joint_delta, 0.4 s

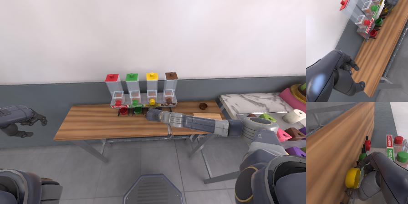R joints 42 62 -112 97 18 -24 -11, 515 -17 821, 72 0 -70, 0 100 0, 35, tips 14 13 124, 15 80 126, 6 45 62, -10 43 56, -22 41 51. L joints 98 59 -40 114 86 -108 -33, 316 430 1052, 8 15 -98, -87 49 0, 18, tips 15 -23 124, 15 -70 125, 6 -43 75, -9 -40 66, -21 -39 60. Torso joints 562. Base. Camera 110 -2 1420, 65 -3 -76, -4 -100 0

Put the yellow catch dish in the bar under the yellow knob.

R476552488502576502512508t501494500i500505500m500499506r500498504l500499503 L500500500500500500500499t500500500i500500500m500500500r500500500l500500500 B500500500
